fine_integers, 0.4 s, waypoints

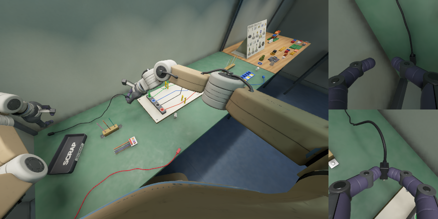R 560 112 933, 37 61 -70, 93 -28 25, 6, tips 0 -10 146, 0 12 146. L 521 522 889, 39 19 -90, -92 3 -40, 23, tips 0 20 146, 0 -19 147. Base. Camera 97 -11 1369, 61 -11 -78, -17 -99 0
55969,11250,93303,-20762,-17055,-10644,624,0,-1039,14557,0,1245,14574,52086,52161,88908,-19239,19003,-2056,2271,0,1991,14576,0,-1940,14653,0,0,0

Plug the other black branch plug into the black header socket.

55969,11240,93302,-20762,-17056,-10640,0,0,1092,13435,0,-2423,12190,48670,57923,85913,-21372,18733,1158,2272,0,2025,14584,0,-2007,14652,0,-5,-4
